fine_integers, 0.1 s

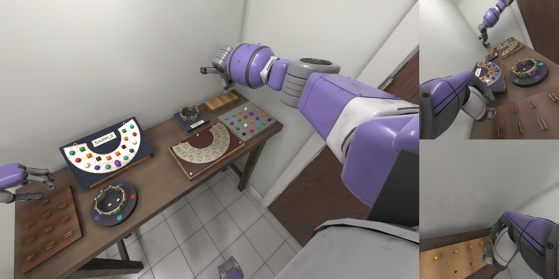R 639 -470 50, -10 -10 -99, 71 -71 -1, 5, tips 17 33 106, 18 62 108, 6 43 74, -10 40 66. L 539 244 74, 7 -19 -98, -31 93 -20, 16, tips 15 -31 124, 24 -61 125, 6 -62 125, -10 -40 66. Base. Head -34 52. Camera 149 -42 506, 51 -34 -79, -56 -83 0
63856,-46978,5015,28516,11807,-2065,454,1707,3283,10635,1790,6151,10775,611,4322,7436,-957,4029,6555,53851,24445,7406,-5034,30503,-3047,1552,1470,-3129,12400,2385,-6131,12550,611,-6231,12539,-993,-4004,6568,0,0,0,-5899,9034

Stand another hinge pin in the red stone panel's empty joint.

63890,-46847,4596,28478,11815,-1979,463,1711,3274,10637,1767,6125,10761,589,4345,7415,-955,3992,6494,53834,24454,7402,-5030,30505,-3054,1563,1462,-3140,12399,2384,-6200,12552,609,-6220,12536,-995,-4003,6578,1,-2,0,-5895,9028
